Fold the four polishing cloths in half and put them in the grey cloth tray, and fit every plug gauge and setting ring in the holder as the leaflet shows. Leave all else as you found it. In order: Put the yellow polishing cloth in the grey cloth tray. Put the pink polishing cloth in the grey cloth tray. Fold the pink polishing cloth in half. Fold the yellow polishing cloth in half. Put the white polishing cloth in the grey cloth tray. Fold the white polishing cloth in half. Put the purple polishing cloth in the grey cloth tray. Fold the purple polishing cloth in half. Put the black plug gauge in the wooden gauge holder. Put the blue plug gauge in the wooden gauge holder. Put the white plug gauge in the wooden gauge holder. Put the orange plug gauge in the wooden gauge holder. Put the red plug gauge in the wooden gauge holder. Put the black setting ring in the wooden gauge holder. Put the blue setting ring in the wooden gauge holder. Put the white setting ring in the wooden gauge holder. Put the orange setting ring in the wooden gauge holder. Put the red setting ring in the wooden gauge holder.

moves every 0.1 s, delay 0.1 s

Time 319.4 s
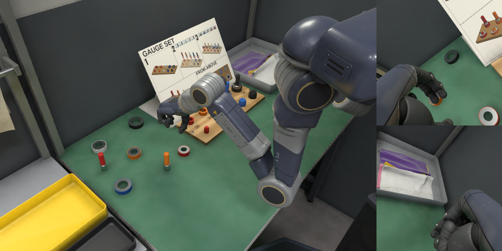C541 R644632507497600509468491594000t521544580i517548624m506543574r490540566l478539560e631646447 L488658424494600505578507438031t515477624i524431625m506430626r490460566l478461559e560659373

L490521481499497500500
L496523491500498500500
L500521497
L501517499
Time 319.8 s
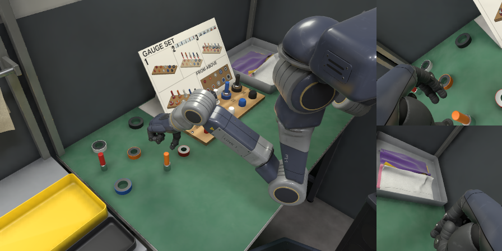C541 R643632507497600509468491594000t521544580i517548624m506543574r490540566l478539560e631646447 L484666417495600504580507441031t515477624i524431625m506430626r490460566l478461559e568658375

L501514499
L501513499e511498505
L500512499
L500512500
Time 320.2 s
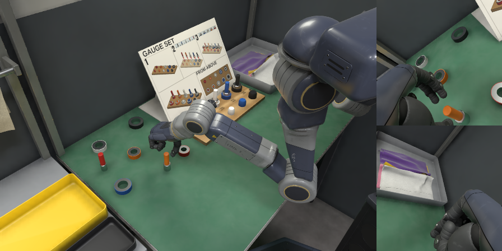C541 R644632507497600509468491594000t521544580i517548624m506543574r490540566l478539560e631646447 L484673417494600504580507441031t515477624i524431625m506430626r490460566l478461559e572657376

L501512500
L501511499
L501510499
L500507499
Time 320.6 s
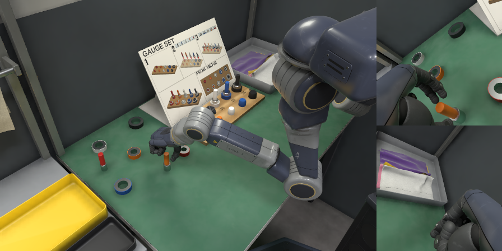C541 R644632507497600509468491594000t521544580i517548624m506543574r490540566l478539560e631646447 L484678417495600504580507441031t515477624i524431625m506430626r490460566l478461559e575657377

L500505499
hold
hold
hold
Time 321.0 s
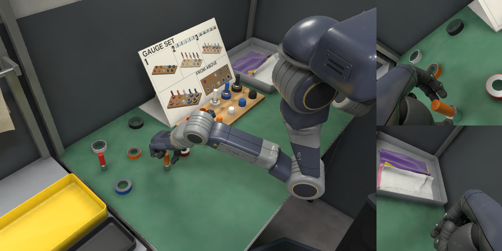C541 R644632507497600509468491594000t521544580i517548624m506543574r490540566l478539560e631646447 L484680417494600504580507441031t515477624i524431625m506430626r490460566l478461559e576656377

Lt500495500i499504500m500505499
Lm500505499
Lm500505500
Lt500496500i500504500m500504500
Lt500496500m500504500
